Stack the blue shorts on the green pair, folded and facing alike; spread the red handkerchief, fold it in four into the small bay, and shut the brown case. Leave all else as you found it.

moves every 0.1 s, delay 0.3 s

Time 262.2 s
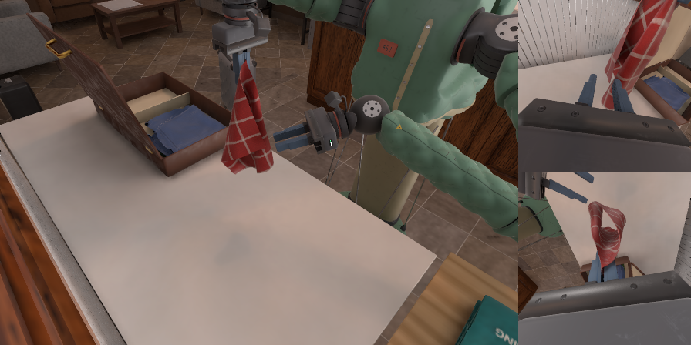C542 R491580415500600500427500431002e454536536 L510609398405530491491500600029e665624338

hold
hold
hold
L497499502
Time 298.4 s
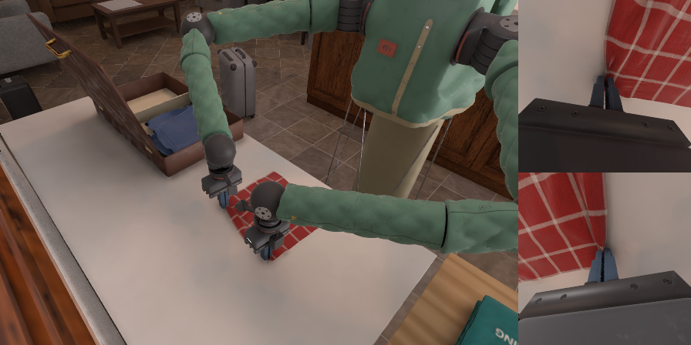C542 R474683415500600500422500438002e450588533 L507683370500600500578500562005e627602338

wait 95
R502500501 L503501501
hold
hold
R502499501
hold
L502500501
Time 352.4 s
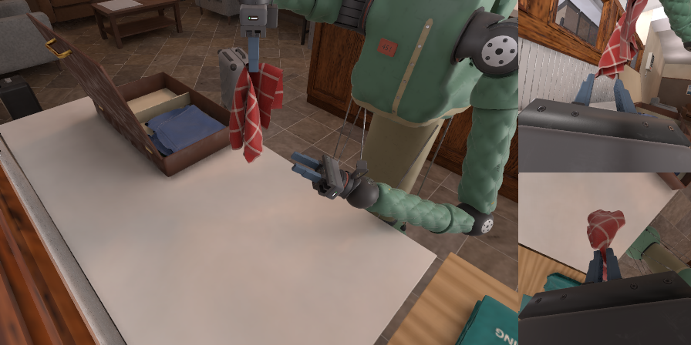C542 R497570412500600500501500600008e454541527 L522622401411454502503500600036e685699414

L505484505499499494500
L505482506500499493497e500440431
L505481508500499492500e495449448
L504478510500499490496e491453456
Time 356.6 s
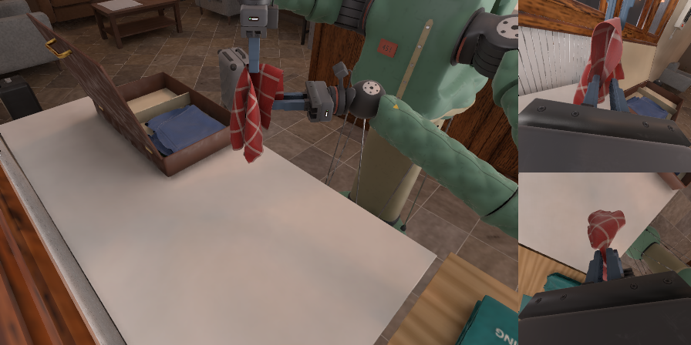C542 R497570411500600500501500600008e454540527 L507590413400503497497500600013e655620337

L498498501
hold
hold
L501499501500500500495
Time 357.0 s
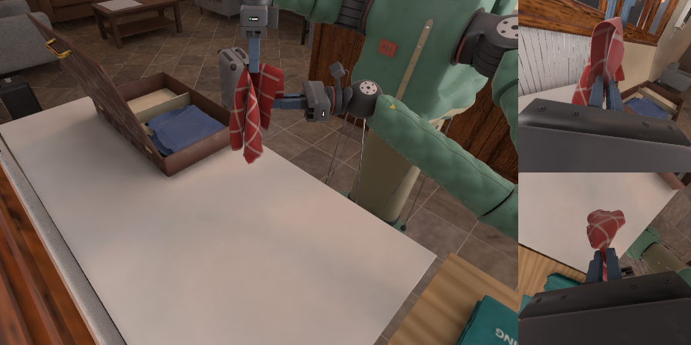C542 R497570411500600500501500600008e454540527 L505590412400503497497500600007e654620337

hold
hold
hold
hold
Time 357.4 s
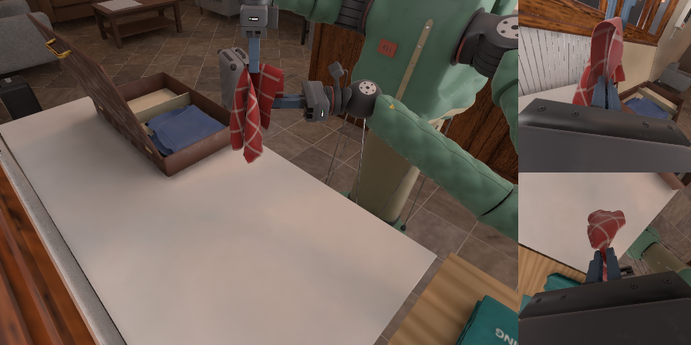C542 R497570411500600500501500600008e454540527 L505590412400503497497500600002e654620337

R497504501 L500495501500500493500
R493510501 L501491500500500487500
R490512502 L501489500499500484500
R490511503 L502490499499501484500
R490509503 L502491499500501485500
R490508502 L503490498500501486500e496457493
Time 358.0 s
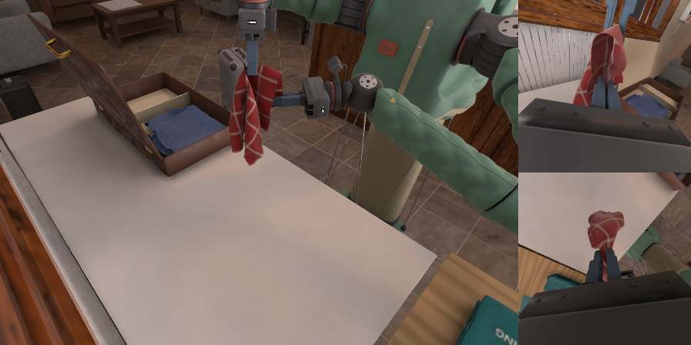C542 R495573411500600500501500600008e454543528 L505588412401514497497500600002e651607334

R491505502 L503491498500502487500e497462495
R491503503500500500505 L503491497500503487500
R491501503500499500500 L504492497501503488500
R491499502500498500518 L503492496501503489500
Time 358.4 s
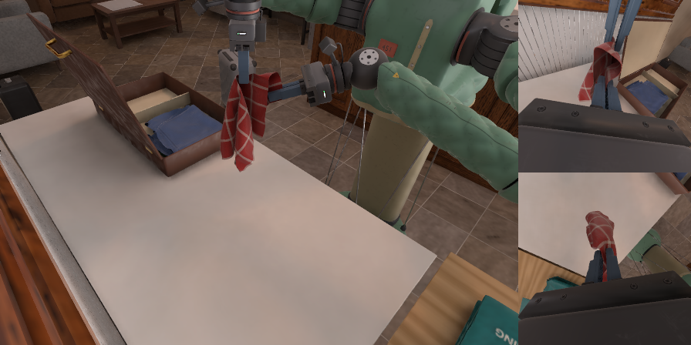C542 R491577412500600500501500600008e453545530 L506585411406534499499501600002e649589331

R491498502500497500500 L504493495500504489500
R491498503500496500513 L504493495499505490500
R491498504500495500500 L504493494499505491500
R492499506500494500500 L504494494499505491500
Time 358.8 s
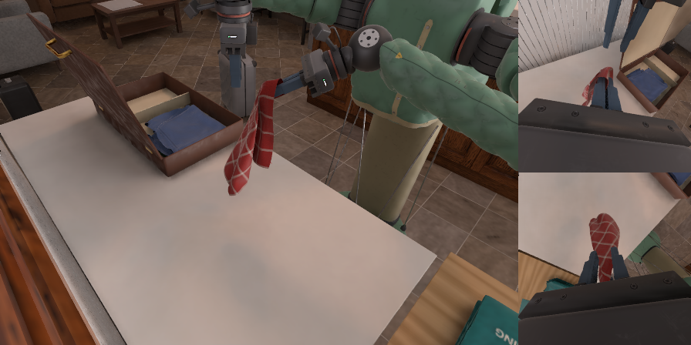C542 R486578412500600500498500600031e452546532 L507582409414551504504499600002e650578330

R493499507499493500500e499502504 L504495493498506491500
R494500508499492500500e498505506 L504495494497506491500
R493501510498490499500e497510508 L504495494497506491500
R492505511497489498500e496514511 L504496494497506490500
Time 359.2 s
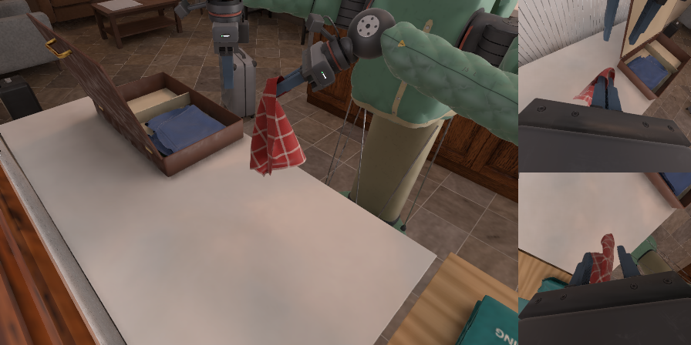C542 R483578414500600500491500600045e452547535 L508580406421561509511500599002e651571330

R491506512496488498500 L503497492497507490500
R492507512496486497500 L503496493496507490500
R492509512495485496500 L504496492496507490500
R492510512494485496500 L504496492496508490500
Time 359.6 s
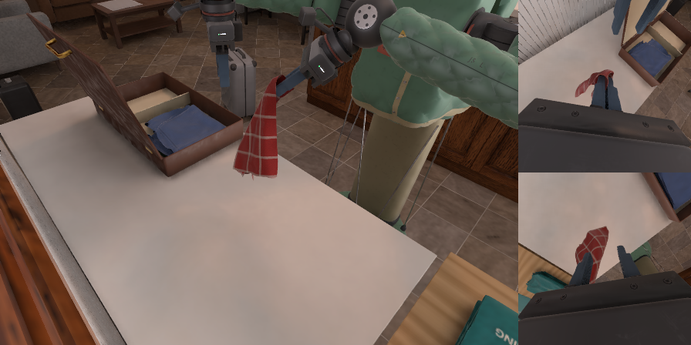C542 R479580417502600497477504597045e450551541 L510579403431572513520502598002e650565330

R492511512492484496500 L505496491497508490500
R493511512492483496500 L504496492497508490500
R493513512491483497500 L504496492496508491500
R493512511491484497500 L504497492496508491500
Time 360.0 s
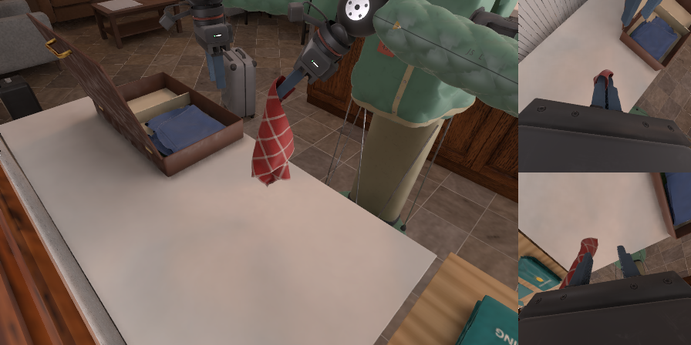C542 R475584422509599490457513589045e449558551 L511578399444581516531503595002e648561331

R495512510491484497500e500517517 L504497492497507492500
R496511509491484497500 L504497493497506493500e489494503
R498506506494490498500 L503497496498504496500
L502497498
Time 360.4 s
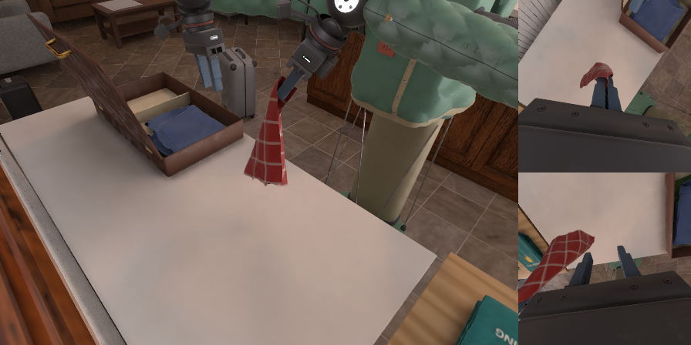C542 R472590427518597481438526574045e448566561 L512577396457589517542502591002e644558331

hold
L503499499500500500500
hold
hold
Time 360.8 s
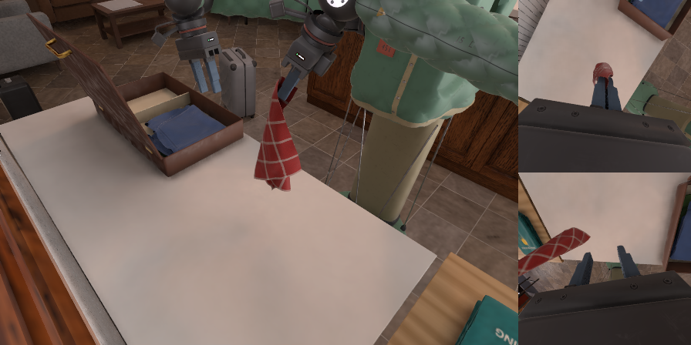C542 R470593429523595476430533564045e449568565 L512576394463591517546502589002e644556332

hold
hold
hold
hold
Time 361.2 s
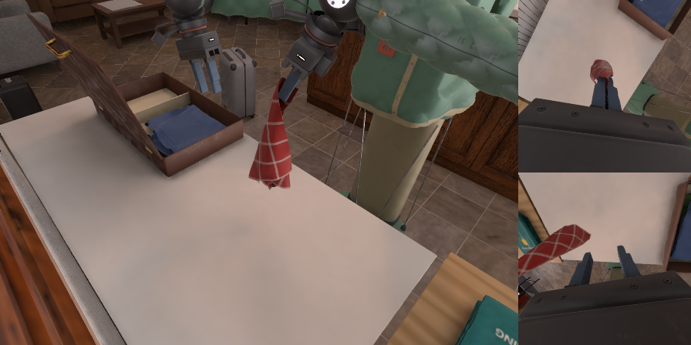C542 R470593429523595477430532564045e449568565 L513576394463591517546502589002e643556332

hold
R500504503495494500500 L503498497499503497500
R498510506490487499497 L504498494498505495500
R496513508488484498500 L504497494497507493500
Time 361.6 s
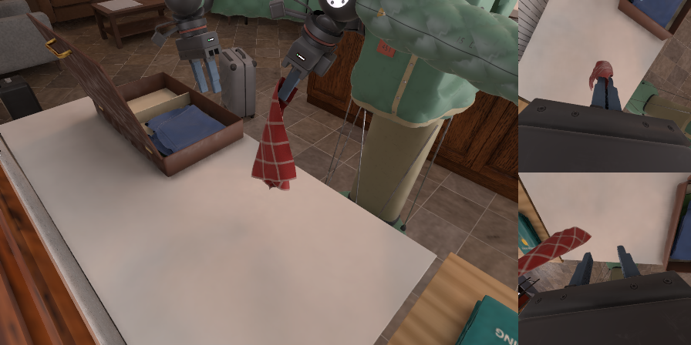C542 R471593429523595477430532564045e449568565 L513576394463591517546502589002e643556332

R497511507488485498500 L503497495497506494500
R498511505488485499500 L503497494497506494500
R500511504488485500500 L504498494497505495500
R502511502488486500500 L504498494497505495500
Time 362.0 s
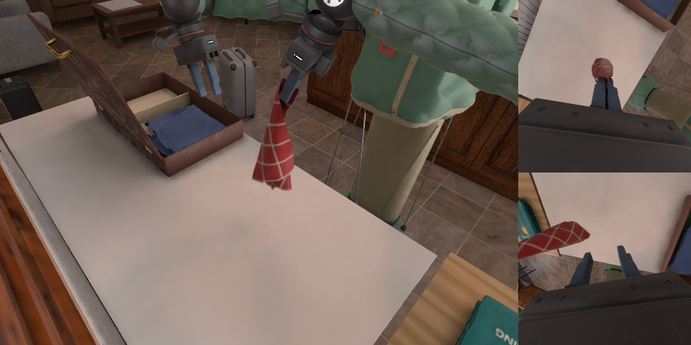C542 R469597431529591469422541546045e449575573 L513576392471594517553501585002e641554333

R504510501487486500500 L504499495497505496500
R504510500486487500500 L503498495497504496500
R504509500486488500500 L503498496497503497500
R505509499486488501500 L502498497497504497500
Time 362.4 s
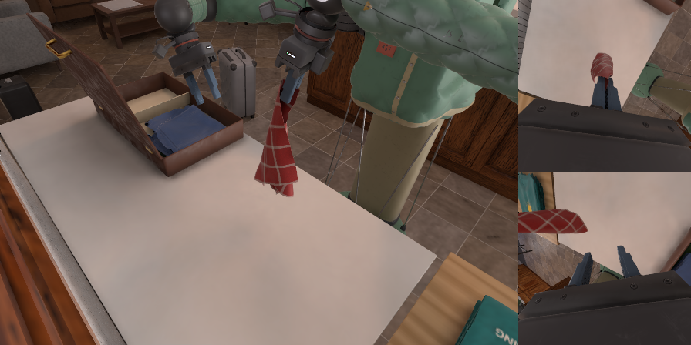C542 R469602432537584460415548521042e451582579 L514576390479597515559500581002e638553333

R505509499486488501500e502514503 L503499497497504497500
R505510499485488501500 L503499496497504497500
R505509499485489501500 L503499496497503497500
R506509498485489501500 L502498496497503497500
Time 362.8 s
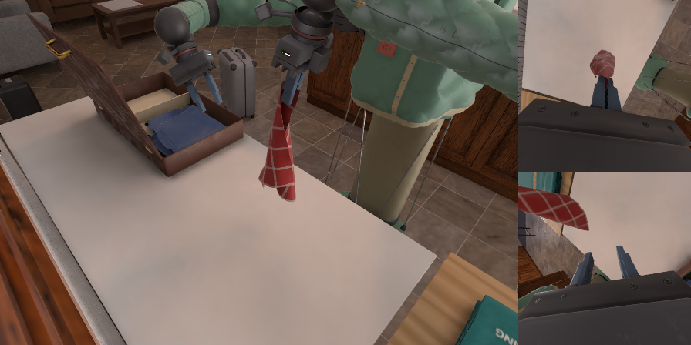C542 R470607432545575452413549495042e452588584 L515576388485598512563500577002e636551334

R506509498484490502500 L503499497497503497500e490496503
R506509497484490502500 L503499497497503497500
R507508497483491502497 L503498497497503497500
R508509496483491502500 L503499497498503498500
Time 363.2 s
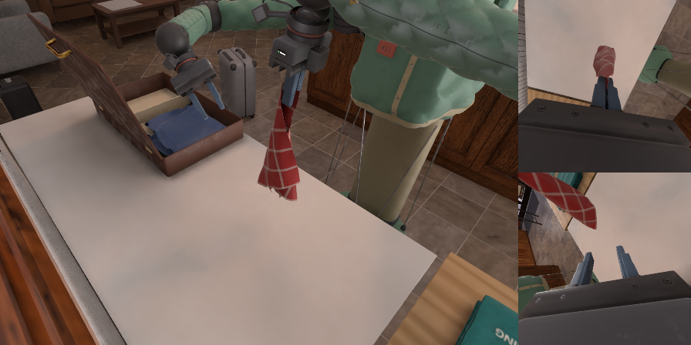C542 R471611432553564445415544471042e454594587 L515576387490599508567501574002e634549335

R508508496483492502500 L502498497498503498500
R509508495483493502500 L502498497498502498500
R509508495482493502500 L502498498498502498500
R510509495481494502500 L503499499498502498500
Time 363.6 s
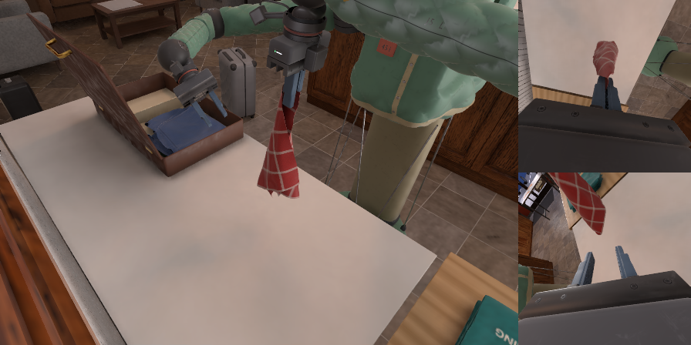C542 R474616430559552438419532450039e456602590 L515576385494600505570501571002e633548336

R510509494482494502500 L502499499498501498500
R511508493482495502500 L502498499498501498500
R511508493482496503500 L502498499498501498500
R507504496489498502500
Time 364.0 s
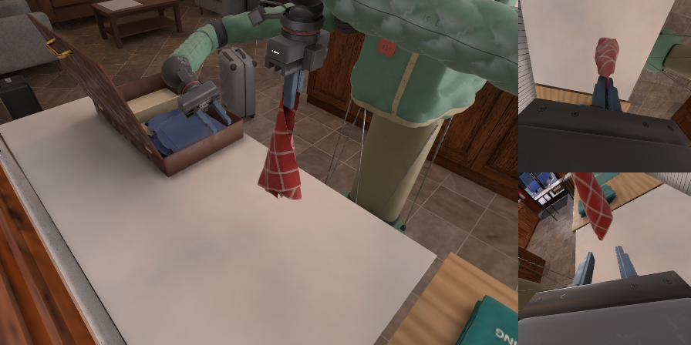C542 R477620428564536432424515437039e459613590 L516576385497600502572500569002e632547336

R504500498
hold
R502499500500500500500
L502499500
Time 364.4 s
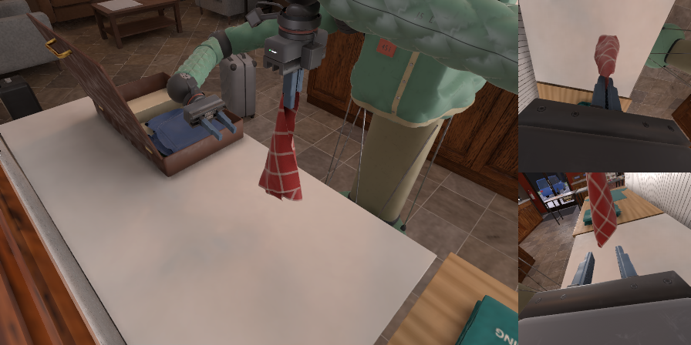C542 R480623426567524430427500431039e462621589 L516576384500600500573500569002e631546337

hold
hold
hold
hold
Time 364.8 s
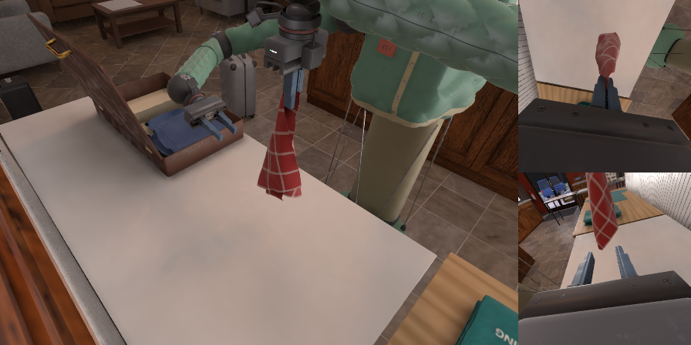C542 R480623426567524430427500431039e462621589 L516576384500600500573500569002e631546337

hold
hold
hold
hold
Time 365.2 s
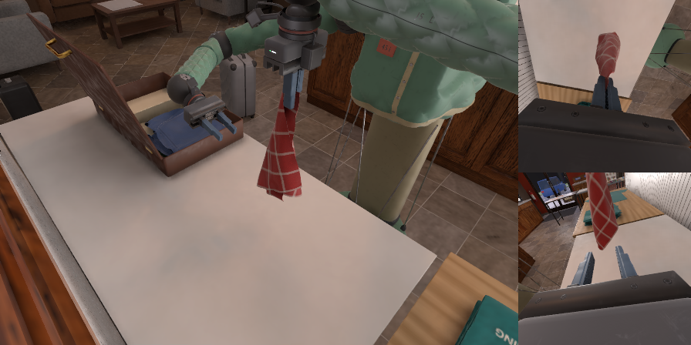C542 R480623426567524430427500431039e462621589 L516576384500600500573500569002e631546337

hold
hold
hold
hold
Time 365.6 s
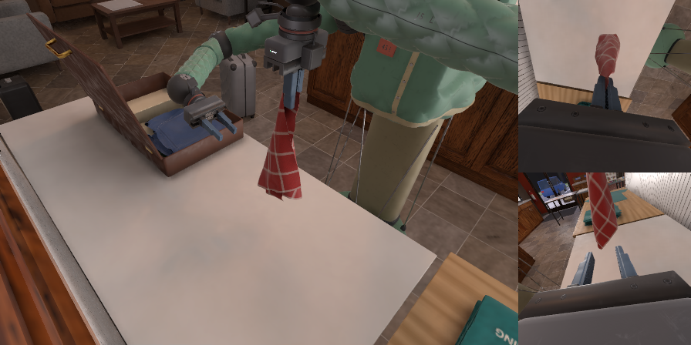C542 R480623426567524430427500431039e462621589 L516576384500600500573500569002e631546337

hold
R502496501e498499495 L502498501500492500500
R504493502 L501498501500485500500
R505492502 L501498501500481500500
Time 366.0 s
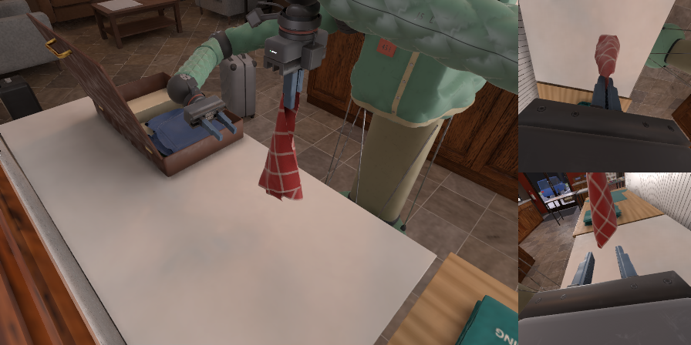C542 R480623426567524430427500431039e462621589 L516576384500600500573500569002e631546337

R505493501500501500500 L501499501500481500500e495498502
R505493501 L500499502500481501500
R505493501500501500497 L500498502500481501500
R505493500 L501498501500481500500
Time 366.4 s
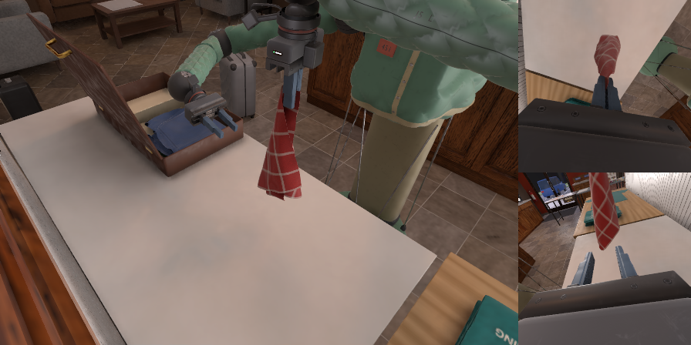C542 R481620427566524429427500432039e462619590 L515576385500600500551500586002e631544337

R505493500 L501498501500481500500
R506493500 L501499501500481500500e495498502
R506493500500501501500 L501499502501481500500
R506492499 L500498502501480500500
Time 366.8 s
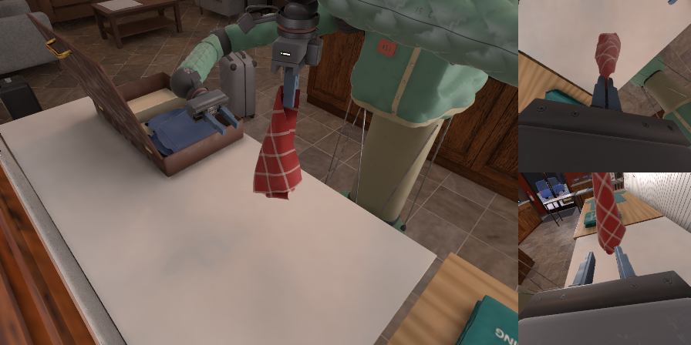C542 R482618427566524429426500432036e461618591 L515576385500600500528500596002e630543337

R506493499 L500498502500481500500
R507494499 L500498501500481500500e494496503
R507494499501501500500 L501499501500481501500
R507494498 L501498501500481501500
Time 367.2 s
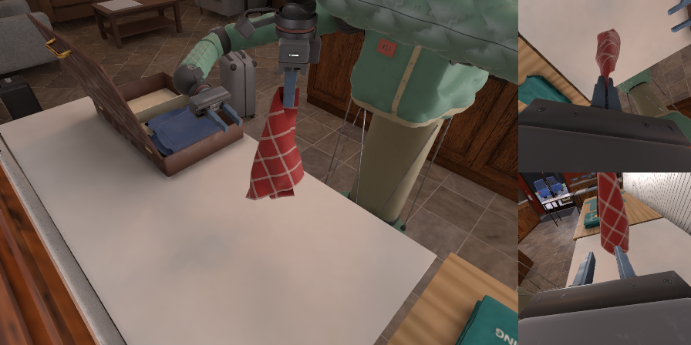C542 R484616426565525428426499433036e461617591 L514576386500600500501500600002e630541338

R508494498 L501499501500481500500
R508495497 L501498501500481500500
R507496497500501501500 L501499501500482500500
R507496497 L501498501500482500500e496497502
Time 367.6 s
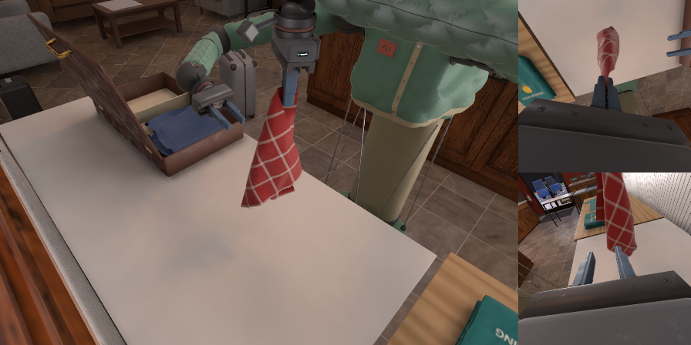C542 R487614426564525428425500434036e461616591 L514576386500600500473500596002e630539339

R507496497500501500500 L500498501500483500500
R507496497500501500500 L501498502500483501500
R508497497500501500497 L501499502500483501500
R508497496500501500497e498501492 L501499500500484500500
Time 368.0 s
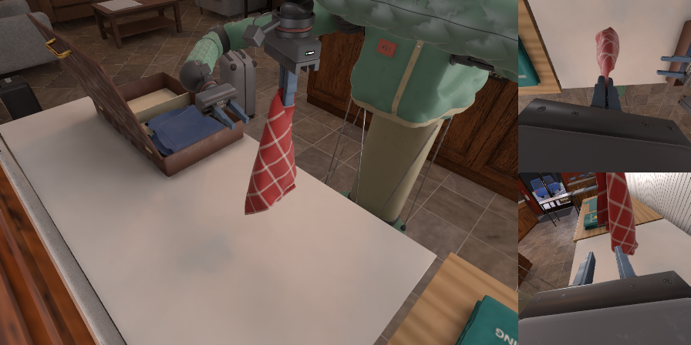C542 R489613424563525427424500435036e460616590 L513576387500600500447500585002e630537339

R508498495500501500497e497499491 L501499500501485500500
R509498494e497501490 L501499501501485500500
R510498494501500501500e497502488 L501498501500485500500
R511497493 L501498501500485500500
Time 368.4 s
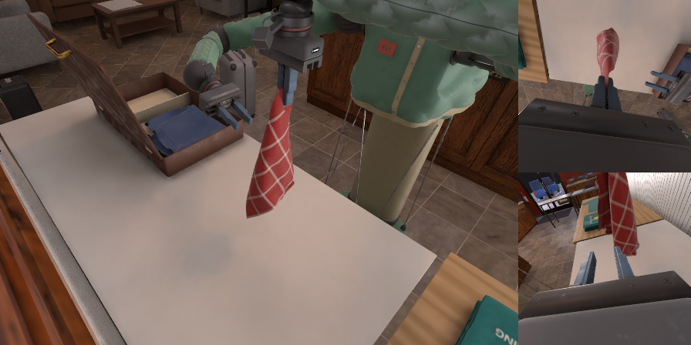C542 R492613423562525426423500436033e460615589 L513576387500600500431500572002e630536340

R511497493500501501500 L501498501500485501500
R512498492 L501499501500486501500e495498502
R512498491500501500500 L501498501500487500500
R512498490501501500500 L501498501500487500500
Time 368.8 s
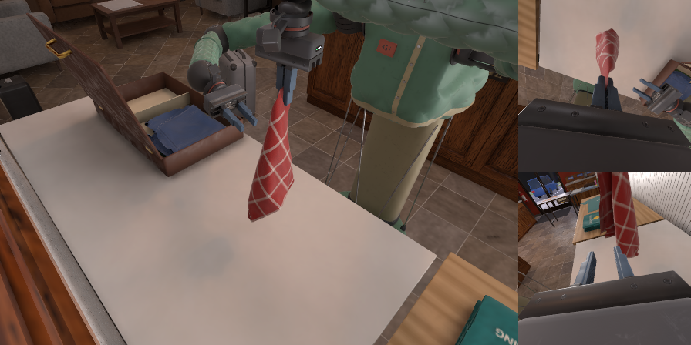C542 R496612420562526426423500436033e459615586 L513576387500600500417500555002e630534340

R513499489 L501499500500487500500
R513499489500501501500 L502499500500487500500
R512499490 L502499500500489500500
R508498494 L502498501500493500500
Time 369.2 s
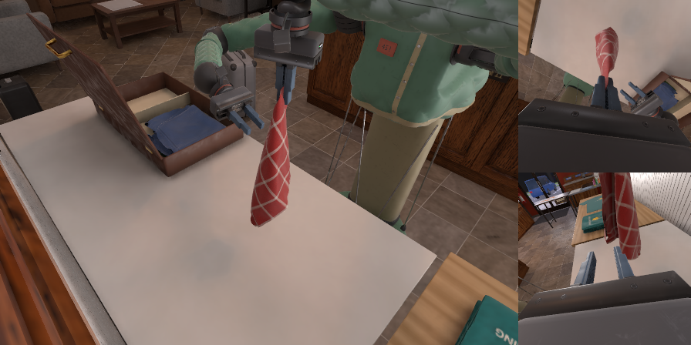C542 R500612416561527425422500437033e458615582 L512576388500600500408500538002e630532341

hold
hold
hold
hold
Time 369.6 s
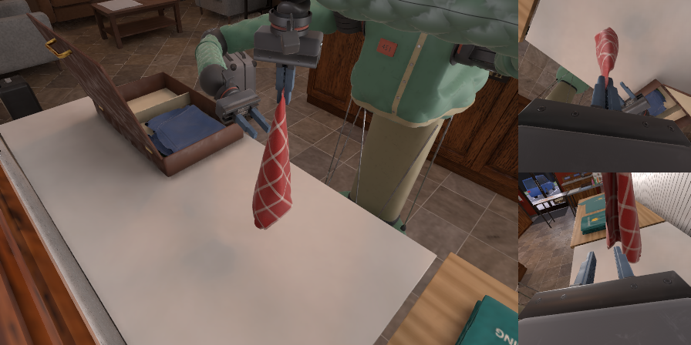C542 R503612413560527425422499438033e457615579 L512576388500600500404500528002e630531341

hold
R503498499 L502499498
hold
hold
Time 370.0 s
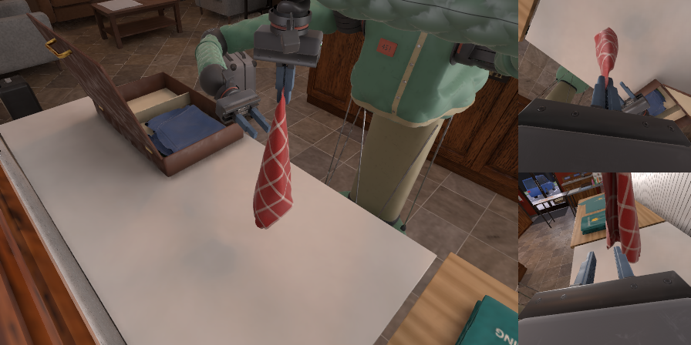C542 R503612413560527425422499437033e457615579 L512576388500600500404500528002e630531341

hold
hold
hold
hold
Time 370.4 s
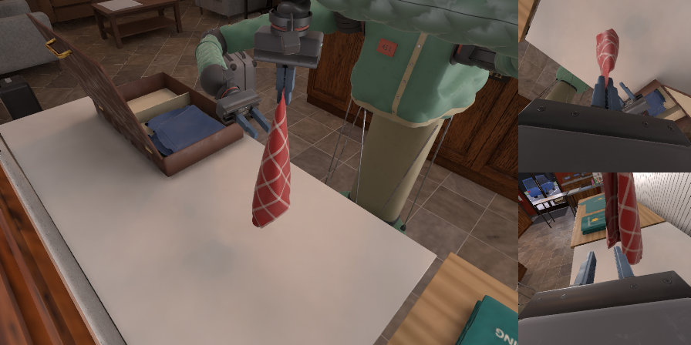C542 R503612413560527425422499437033e457615579 L512576387500600500404500528002e630532341

L502498500
hold
hold
hold
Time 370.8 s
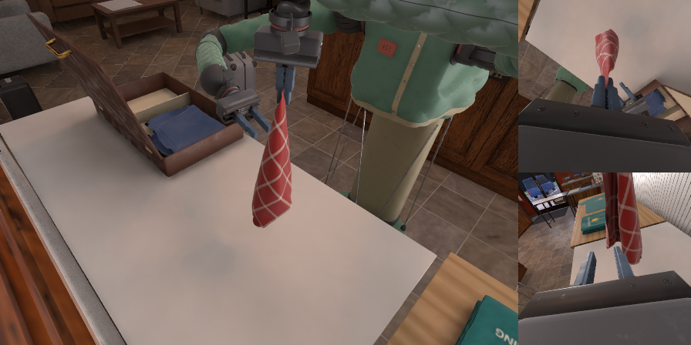C542 R503612413560527425422499437033e457615579 L512576387500600500404500528002e630532341

hold
hold
hold
hold
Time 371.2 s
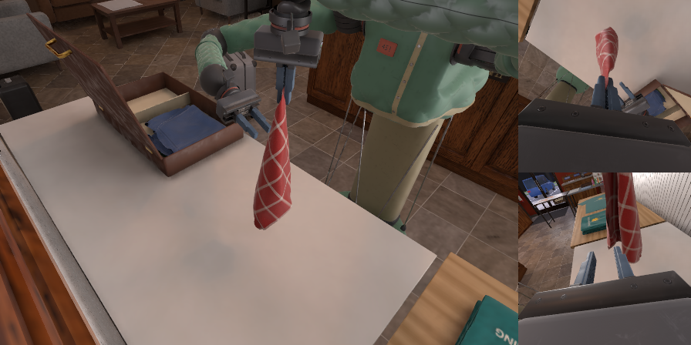C542 R503612413560527425422499437033e457615579 L512576387500600500404500528002e630532341

hold
hold
hold
hold
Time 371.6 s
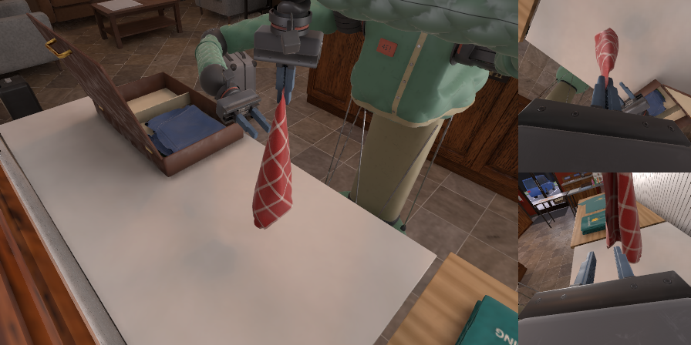C542 R503612413560527425422499437033e457615579 L512576387500600500404500528002e630532341

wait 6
R504501493
R507504487499499499497
R509505483499498499500e499512477
R510506483499498499500
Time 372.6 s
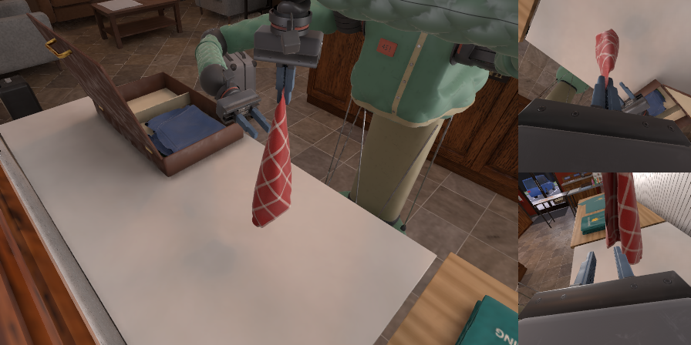C542 R503612413560527425422499438033e457615578 L512576387500600500404500528002e630532341

R511504484499499499500
R513505485499499499500
R515504484499499499500
R516505483499499499500
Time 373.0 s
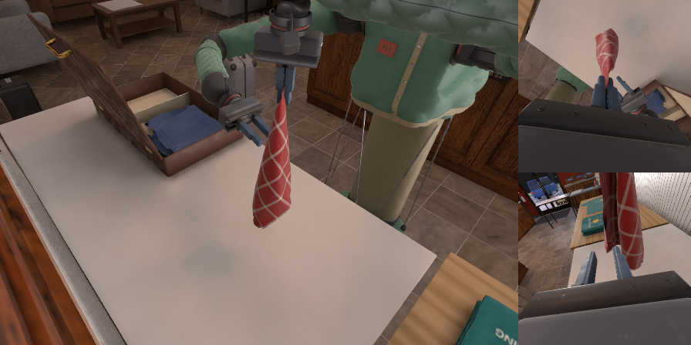C542 R506615406562525426424500436030e457619570 L512576387500600500404500528002e630532341

R518505481e501509474
R518504482499499500500e501507475
R516502485
R513503488500500500496
